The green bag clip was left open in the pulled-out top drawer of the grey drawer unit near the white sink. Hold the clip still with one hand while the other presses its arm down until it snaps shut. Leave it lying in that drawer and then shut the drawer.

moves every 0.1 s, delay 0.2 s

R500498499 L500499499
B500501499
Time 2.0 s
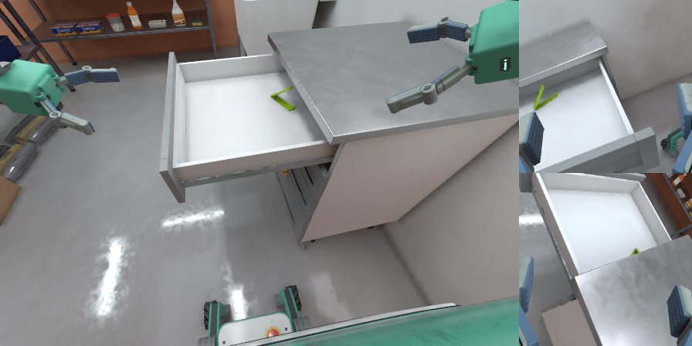C553 R551540330437557553540465585116e657529262 L431554332597523506504509400116e361493261

B501504497
B501508494
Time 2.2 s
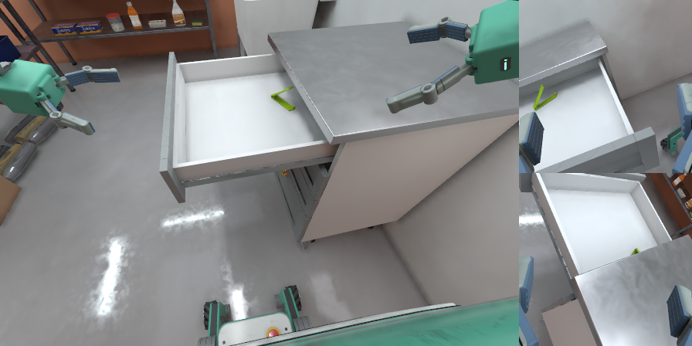C553 R551540330437557553540465585116e657529262 L431554332597523506504509400116e361493261

B502512490
R496498498 L496499498 B502516486
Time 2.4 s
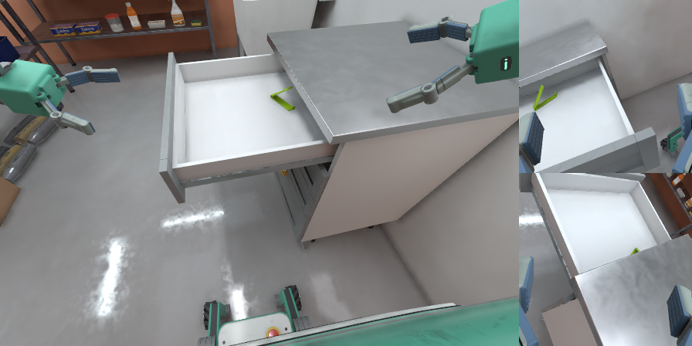C553 R551540330436556553540466585116e656529262 L430553332597523506504509400116e360493261

B503520483
B504524480
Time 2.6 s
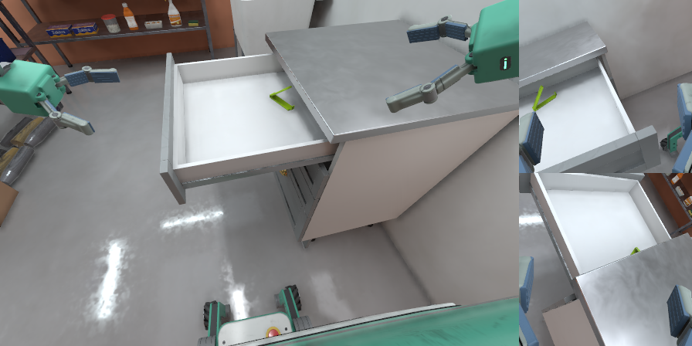C553 R551540330436556553540466585116e657529263 L430554332597523506504509400116e360493260

B505528477
B505531474
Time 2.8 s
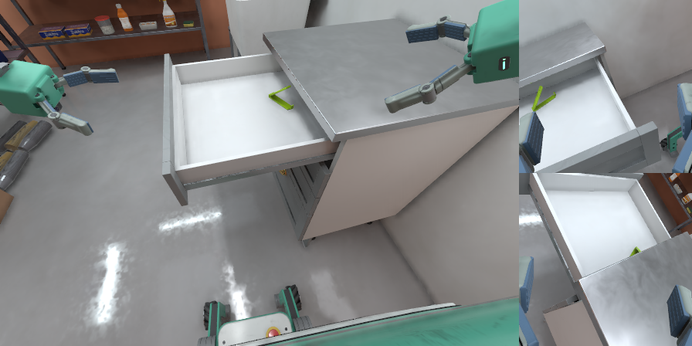C553 R550540330436556553540466585116e657528263 L430554332597523506504509400116e361493259

B506535471
B507538468
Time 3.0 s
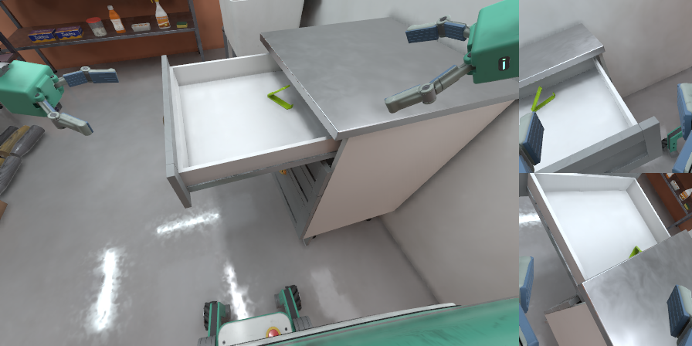C553 R550540330436556553540466585116e657528264 L430554332597523506504509400116e361493259

B507542465
B508545462
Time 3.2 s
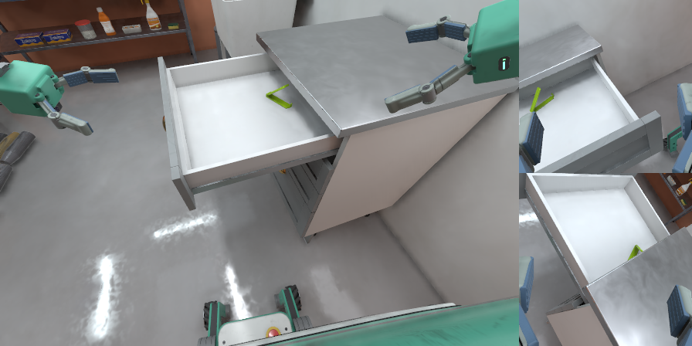C553 R550540330436556553540466585116e658528264 L430553332597523506504509400116e361493259

B509549459
B510552456
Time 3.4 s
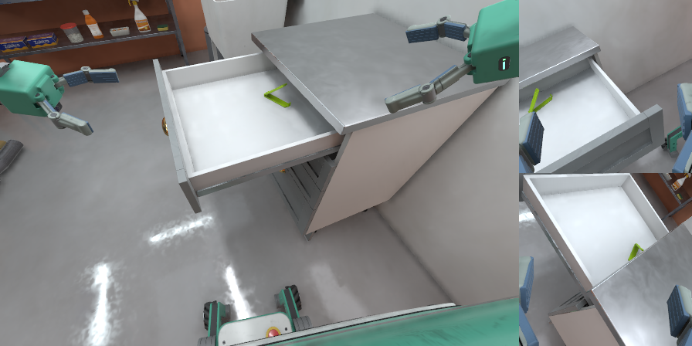C553 R550540330436556553540466585116e656528262 L430554332597523506504509400116e360493260

B510555454
B511557452
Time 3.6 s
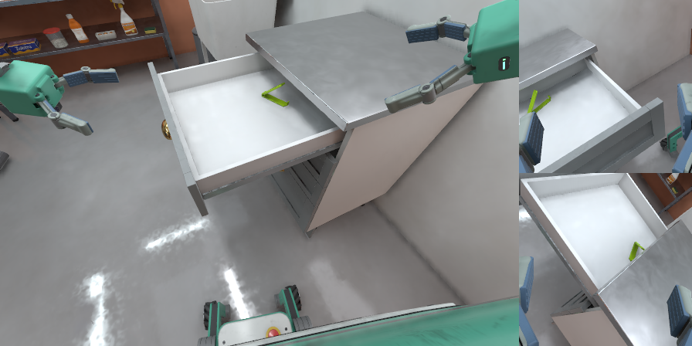C553 R550540330436556553540466585116e658528265 L430554332597523506504509400116e362493258

B511559450
B512562448
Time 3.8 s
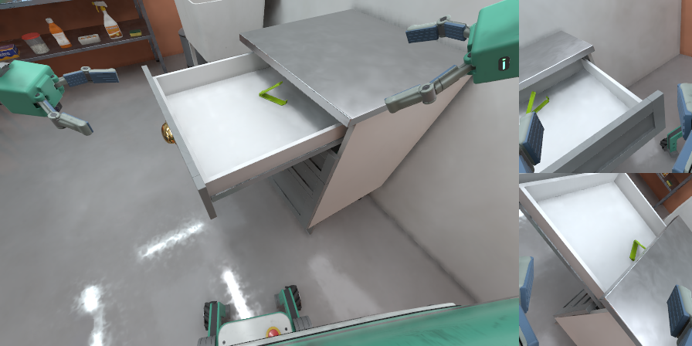C553 R550540330436556553540465585116e656528262 L430554332597523506504509400116e360493261

B512564445
B513567443
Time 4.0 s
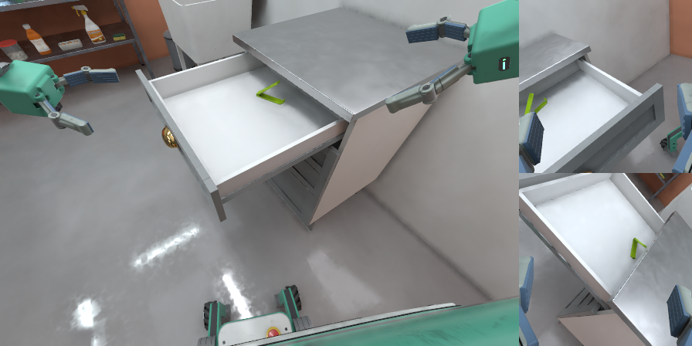C553 R550540330437556553540465585116e659529265 L430554332597523506504509400116e363493258

B513568442
B514571441
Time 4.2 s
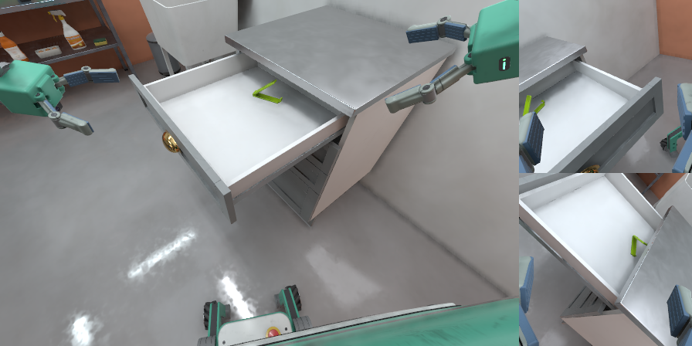C553 R550540330436556553540465585116e656529262 L430554332597523506504509400116e360493261

B515572440
B515573438
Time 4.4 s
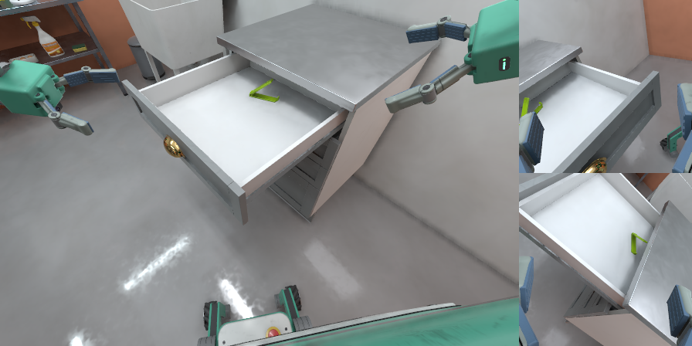C553 R550540330436556553540465585116e659529266 L430554332597523506504509400116e363493258

B515574437
B515575436
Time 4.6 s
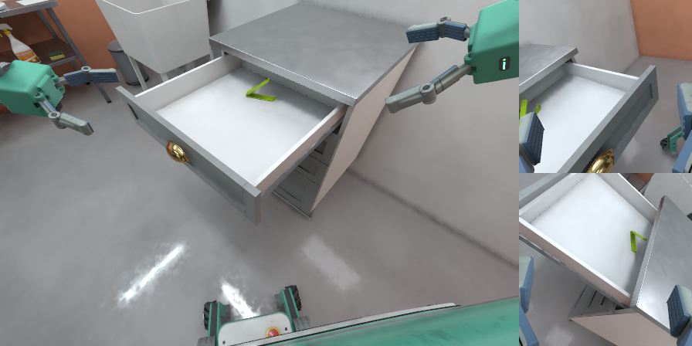C553 R550540330436556553540465585116e657529262 L430554332597523506504509400116e360493261

B516576436
B516576435
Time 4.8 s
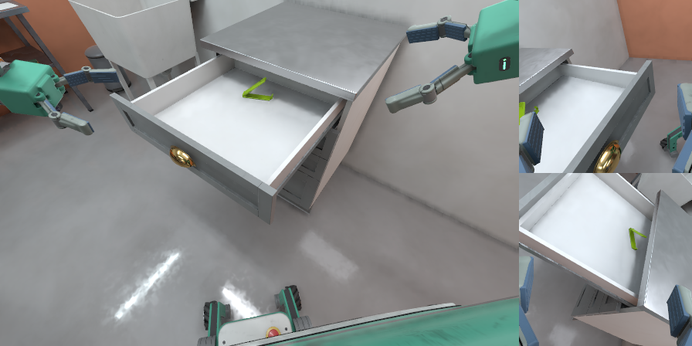C553 R551540330436556553540465585116e657529262 L430554332597523506504509400116e360493261

B516577435
B515577435
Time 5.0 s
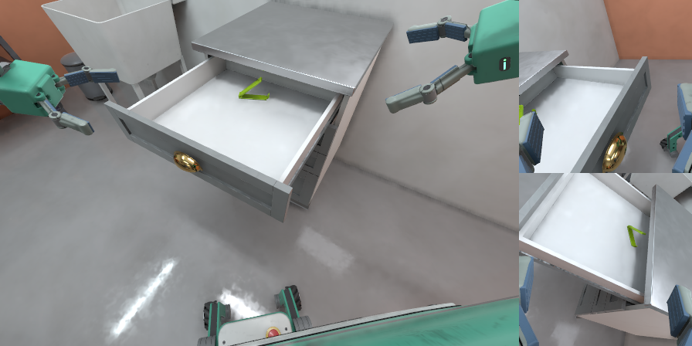C553 R551540330436556553540465585116e660529266 L430554332597523506504509400116e364493258

B515577435
B516577435
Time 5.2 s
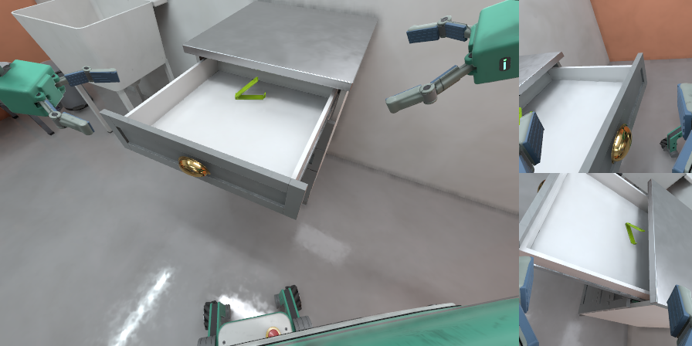C553 R551540330436556553540465585116e660529266 L430554332597523506504509400116e364493258

B516576436
B515575436
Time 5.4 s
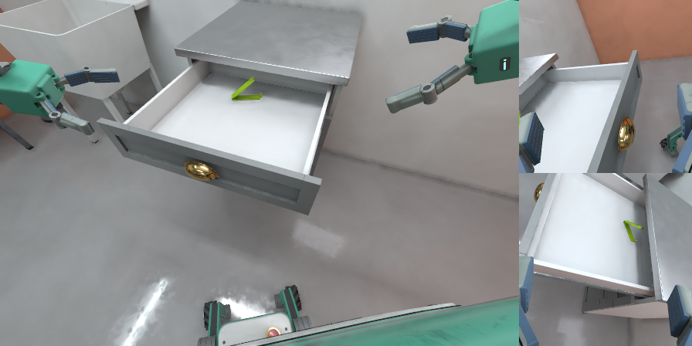C553 R551540330436556553540465585116e657529262 L430554332597523506504509400116e361493261

B515574437
B515574438
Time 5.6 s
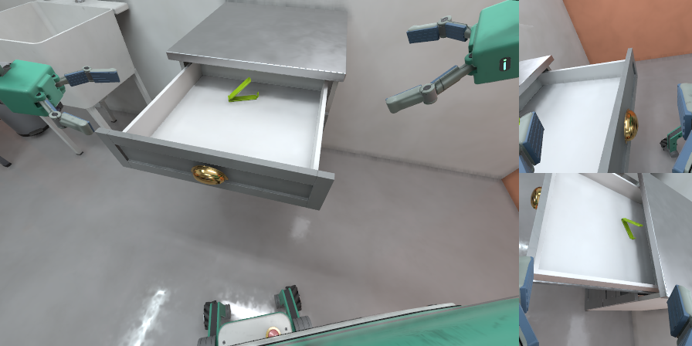C553 R551540330437557553540465585116e657529262 L430554332597523506504509400116e361493261

B515573439
B514571440
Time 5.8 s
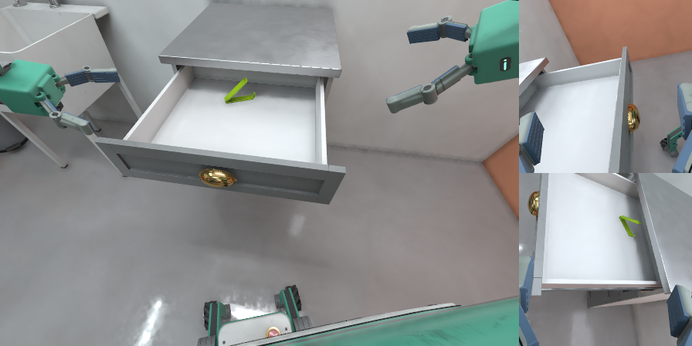C553 R551540330436556553540465585116e660529266 L430554332597523506504509400116e364493258

B514569441
B513567443
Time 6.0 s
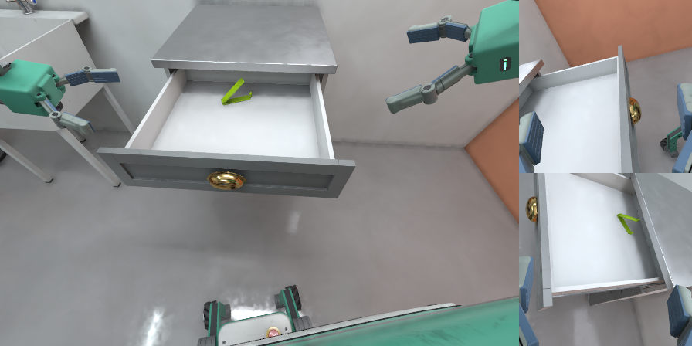C553 R551540330437556553540465585116e657529262 L431554332597523506504509400116e361493261

B513565445
B512563447
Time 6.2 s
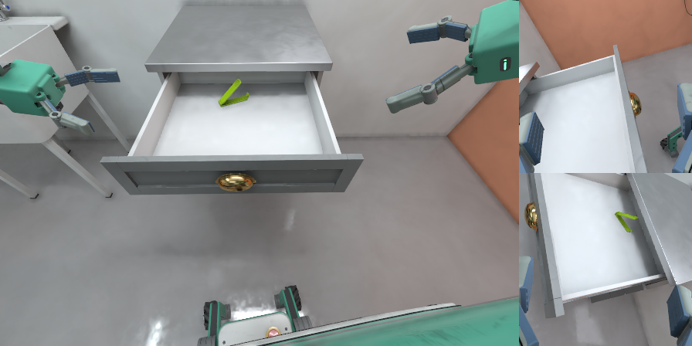C553 R551540330437556553540465585116e657529262 L431554332597523506504509400116e361493261

B512561449
B511558451
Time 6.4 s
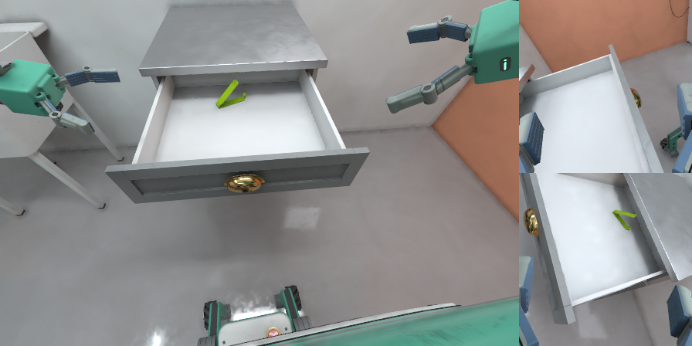C553 R551540330437557553540465585116e657529262 L431554332597523506504509400116e361493261

B510555453
B509552456
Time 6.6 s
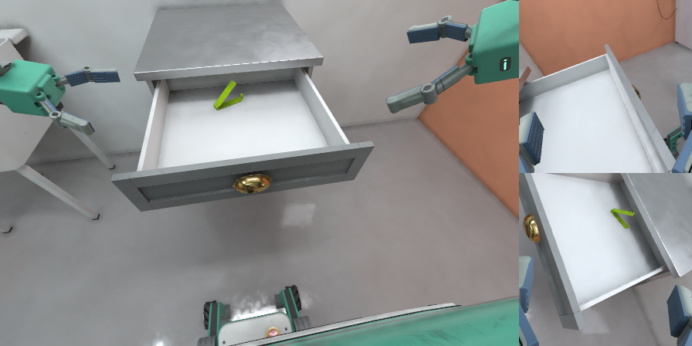C553 R551540330437557553540465585116e657529262 L431554332597523506504509400116e361493261

B509550458
B509547461
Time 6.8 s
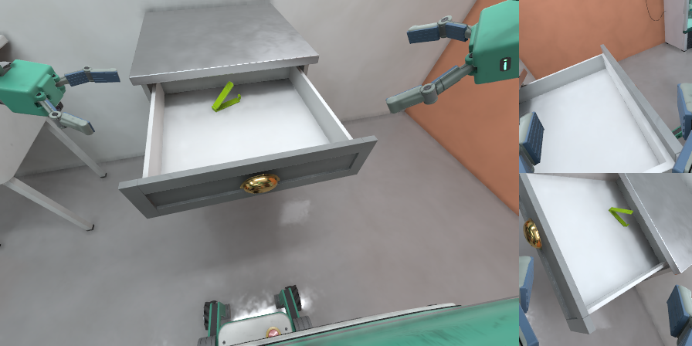C553 R551540330437557553540465585116e660529265 L431554332597523506504509400116e364493259

B508543464
B507539467
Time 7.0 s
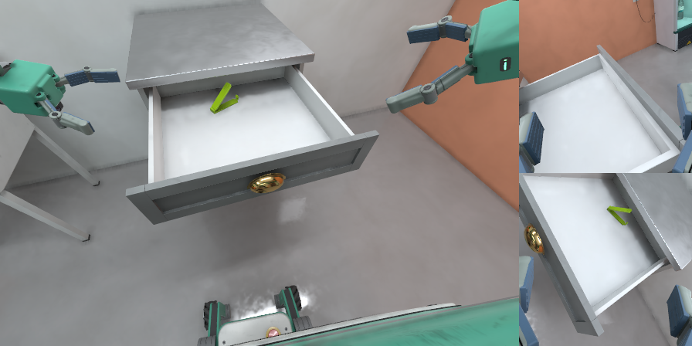C553 R551540330437557553540465585116e657529262 L431554332597523506504509400116e361493261

R502499499 B506536469
B505533472
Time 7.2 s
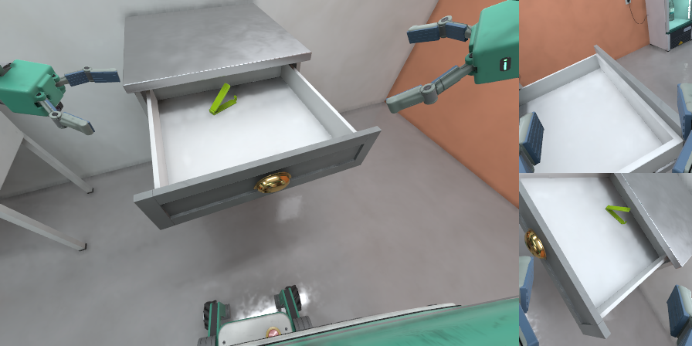C553 R551540330437557553540465585116e658529262 L431554332597523506504509400116e362493261

B505529476
B504525479
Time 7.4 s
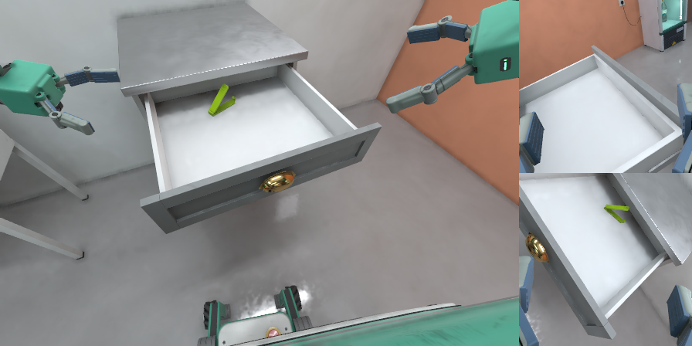C553 R551540330437557553540465585116e659529264 L431554332597523506504509400116e363493260

B504521482
B503518485
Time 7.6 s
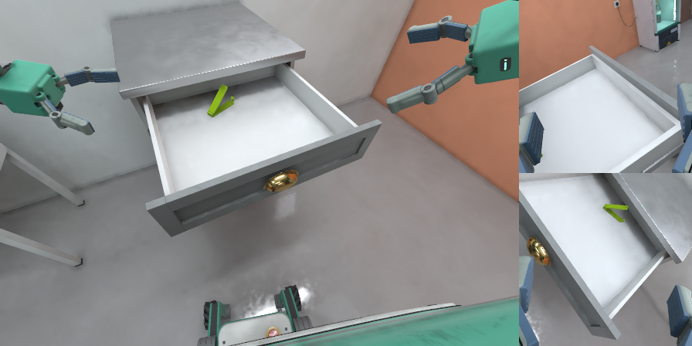C553 R551540330437557553540465585116e659529263 L431554332597523506504509400116e363493260

B502514489
B501509492
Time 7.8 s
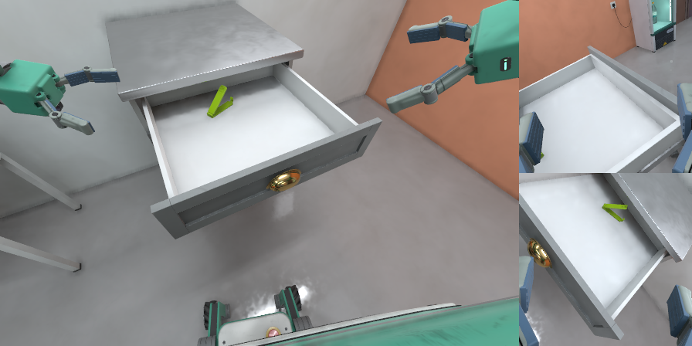C553 R551540330437557553540465585116e658529262 L431554332597523506504509400116e362493261

B501505495
hold
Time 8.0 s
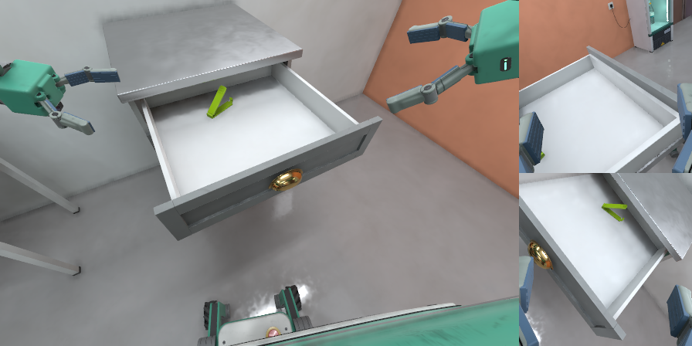C553 R551540330437557553540465585116e658529262 L431554332597523506504509400116e362493261

hold
hold
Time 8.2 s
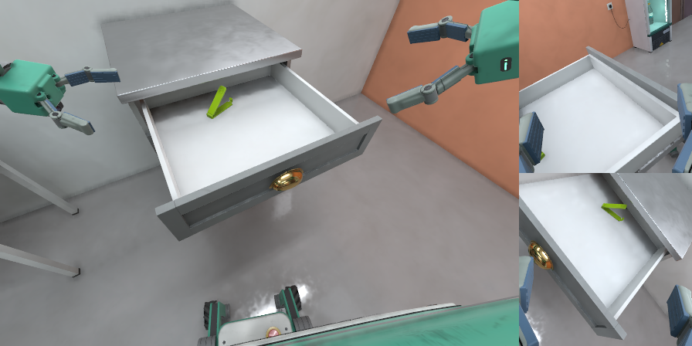C553 R551540330437557553540465585116e658529262 L431554332597523506504509400116e362493261

hold
hold
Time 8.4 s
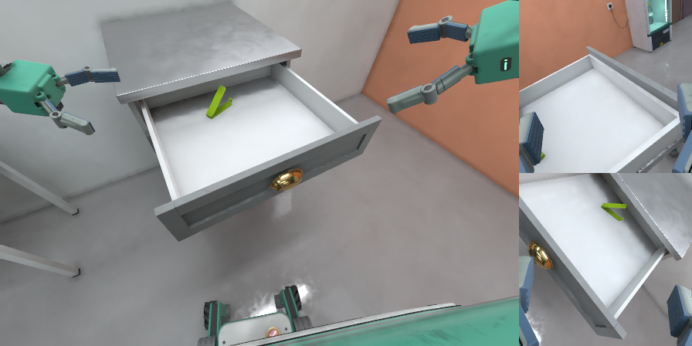C553 R551540330437557553540466585116e657529262 L431554332597523506504509400116e361493261

R493507504498501500460
R486516509495503499460
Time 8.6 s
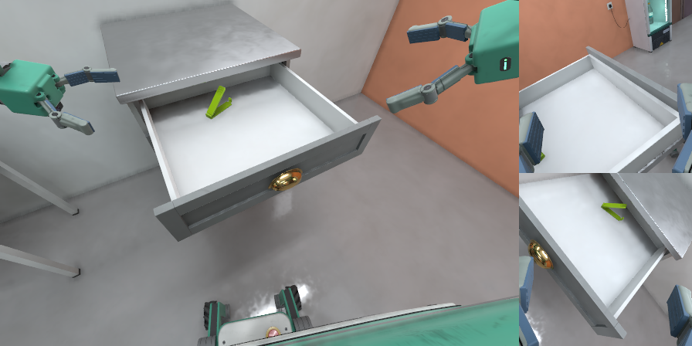C553 R551540330437557553540465585116e657529262 L430554332597523506504509400116e361493261

R478527515491505499460
R473533519490506499500
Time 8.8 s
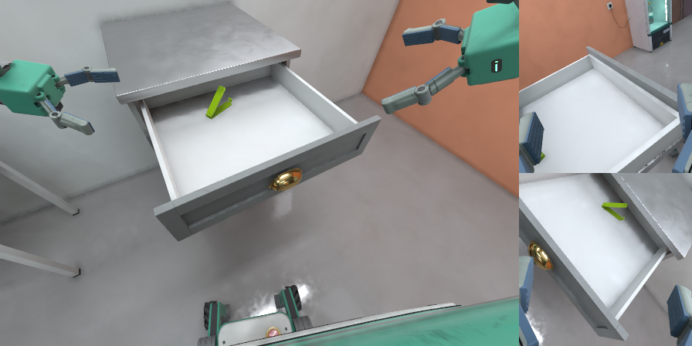C553 R549542332437558552541467585116e657528263 L430554332597523506504509400116e361493261

R469537521489507499460
R468538521488507499460
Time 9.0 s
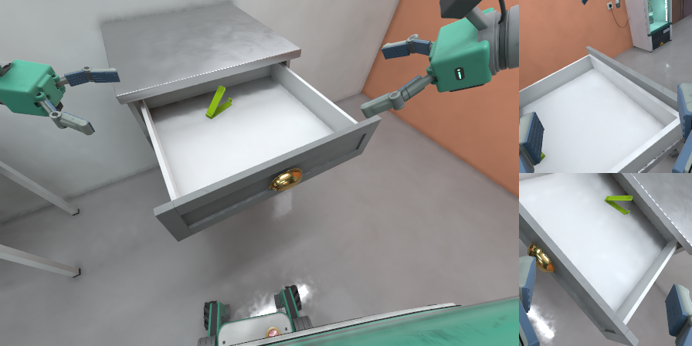C553 R543550337440563550545475586094e651515272 L430554332597523506504509400116e361493261

R468539522488507499460
R469539522488507499460
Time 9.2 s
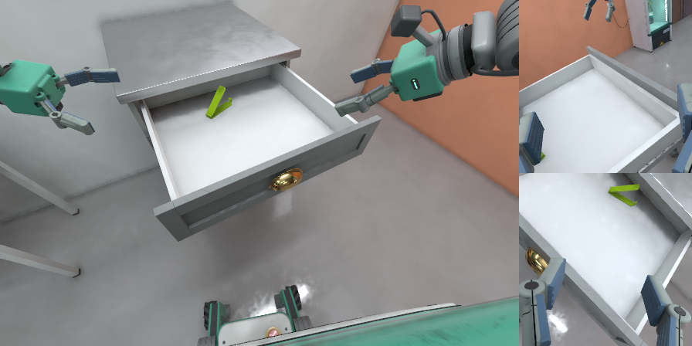C553 R538557340443566548548480585076e647510277 L430554332597523506504509400116e361493261

R469540521488507499460e455495548
R471540520489506499460e457504544
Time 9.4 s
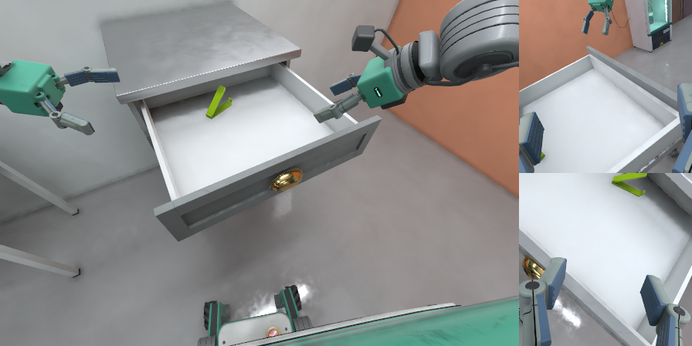C553 R530567346446572543553489584056e634502293 L431554332597523506504509400116e361493260

R478542515491505499465
R485542509494504500500
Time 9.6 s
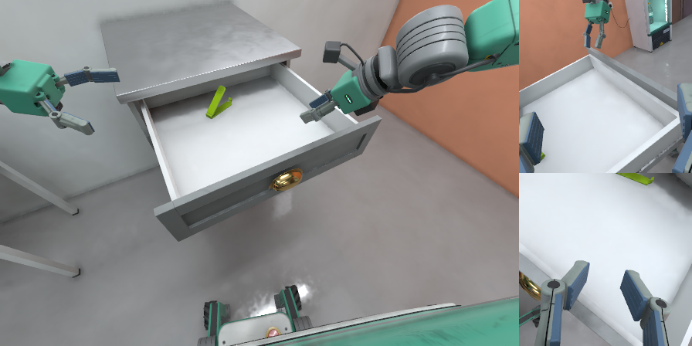C553 R524576351449577539557496582036e625503302 L431554332597523506504509400116e361493260

R494539502
R501532497
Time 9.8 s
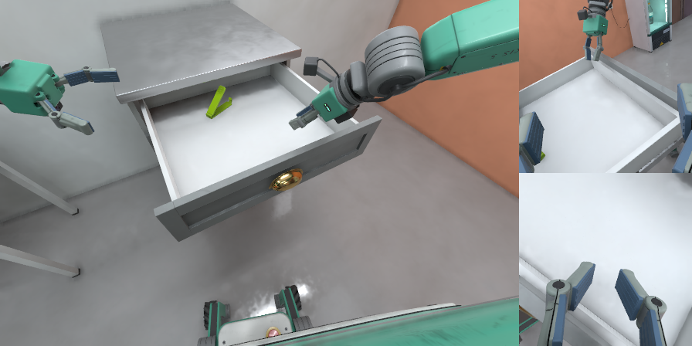C553 R520586353450579537559500581000e620506308 L431554332597523506504509400116e361493260

R506520491
R509510486
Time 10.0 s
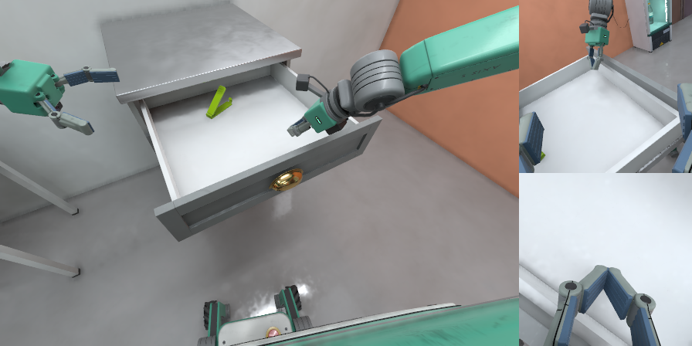C553 R520591353450579536559500581000e619508310 L431554332597523506504509400116e361493260

R510502483
R509499483
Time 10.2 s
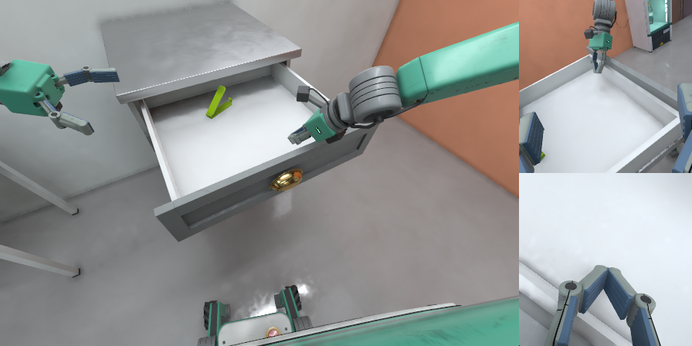C553 R521595351450579537559500581000e619512310 L431554332597523506504509400116e361493260

R509500482
R509500482
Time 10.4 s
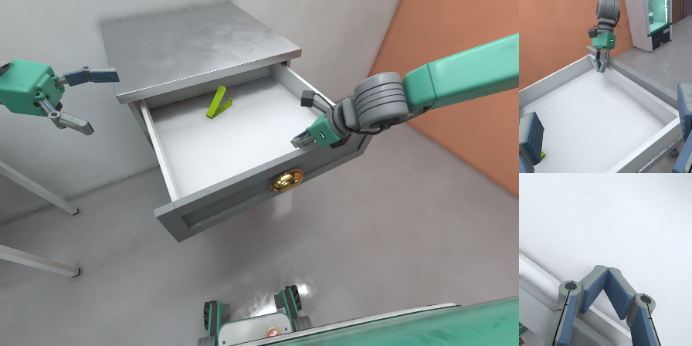C553 R523596347450578537560500580000e623514308 L431554332597523506504509400116e361493260

R509500483
R509500484
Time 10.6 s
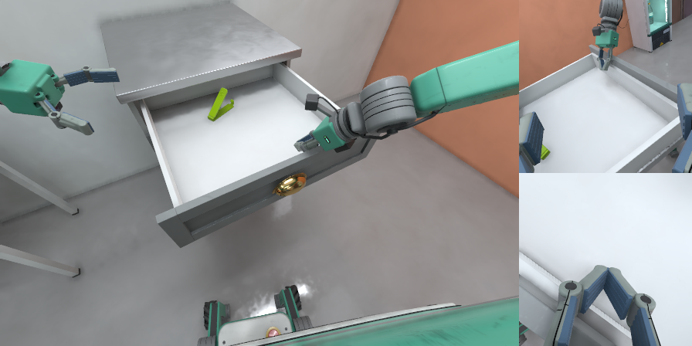C553 R524596345450579537559500580000e625514307 L431554332597523506504509400116e361493260

R508500484
R508500486
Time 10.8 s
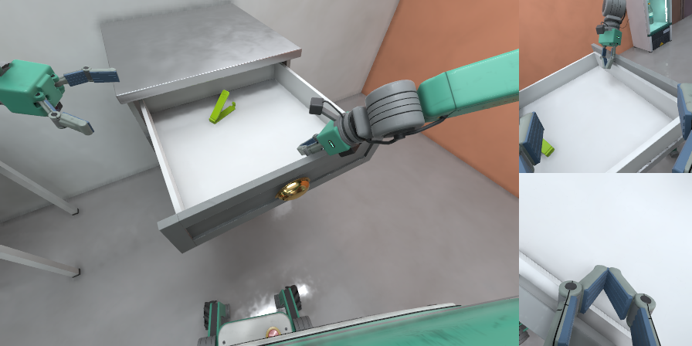C553 R526596341450579537559500580000e628515305 L431554332597523506504509400116e361493260

R505500490
hold
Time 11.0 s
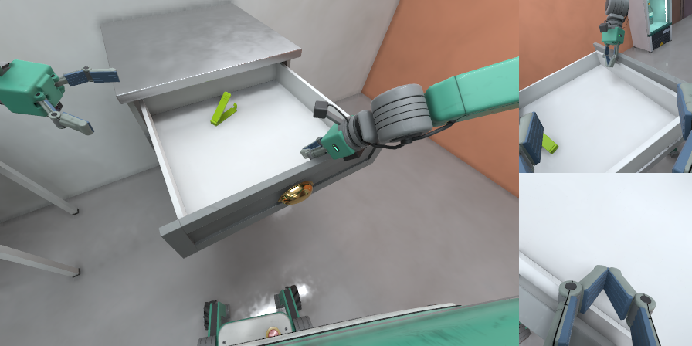C553 R528596338450579537559500580000e630516303 L431554332597523506504509400116e361493260

hold
hold
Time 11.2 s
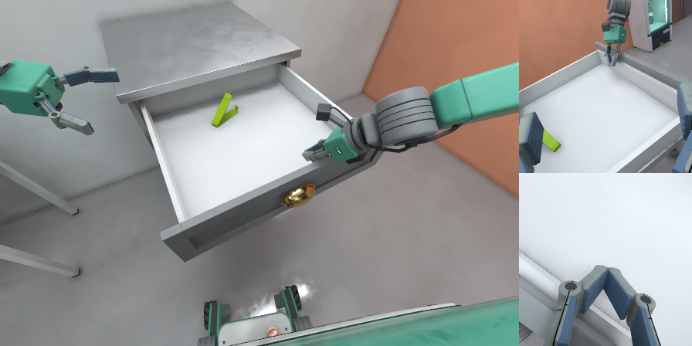C553 R528596338450579537559500580000e630516303 L431554332597523506504509400116e361493260

R494497505 L505504506499497502460
R487494513501499500500 L509510513497493504460
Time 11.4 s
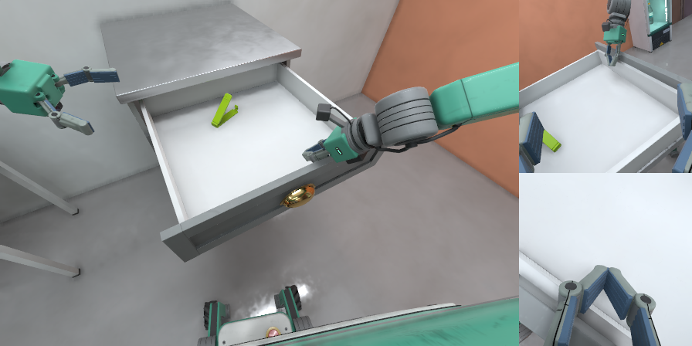C553 R528596338450579537559500580000e630516303 L431554332597523506504509400116e361493260

R478490524502499500500 L514517522495489507460
R472488529502498500500 L517521527494487508500
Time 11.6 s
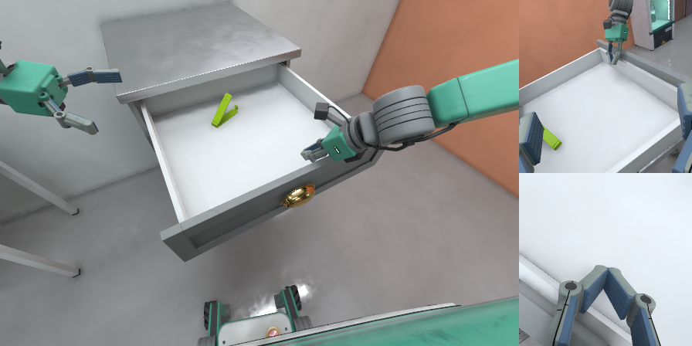C553 R525595340450578537559500581000e627515306 L432556335596525510508507401116e362493262

R468486532503498500500e464489521 L519523530494485509460
R467485534503498500500e463489519 L518524531494484510460
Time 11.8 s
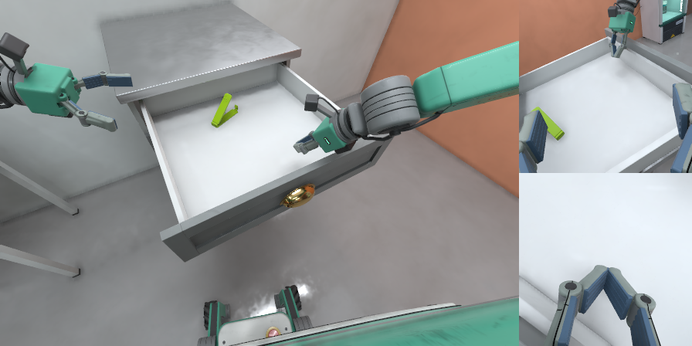C553 R520593346450578537558499581000e621512310 L436560341593531517517503401089e366492266

R466485535503498500500e461489518 L519524531493484510500
R466484535503498500500 L519525531493484510500
